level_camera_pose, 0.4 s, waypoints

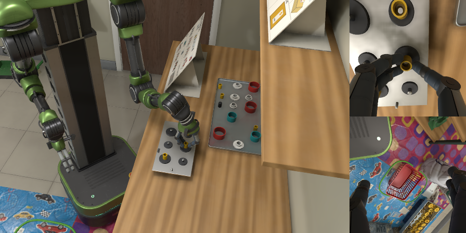R -486 1325 966, 20 94 -28, 54 -34 -77, 126, tips 0 -75 146, 12 74 147, -12 74 147. L 87 1125 929, -2 100 3, 94 3 -35, 12, tips 0 15 145, 12 -15 147, -12 -14 146. Base. Camera 2012, 2 72 70, 100 -3 0
R379831491520594472554466423126t500500500i500500500m500500500 L522781482498600503594503465012t500500500i500500500m500500500 B500500500

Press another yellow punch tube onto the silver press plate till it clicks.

L521777483500600500594500465014t500499500i500501500
